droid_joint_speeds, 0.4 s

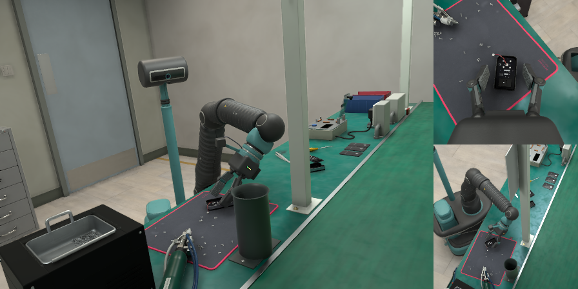R joints 78 20 74 -45 91 -84, 17 -574 778, -71 -9 -70, -13 99 0, 67. Torso joints 88. Camera -116 -1388 1156, 17 95 -27, 97 -20 -11

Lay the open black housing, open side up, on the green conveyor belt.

[0.00, 0.00, 0.00, 0.00, 0.00, 0.00, 0.61, 0.000]
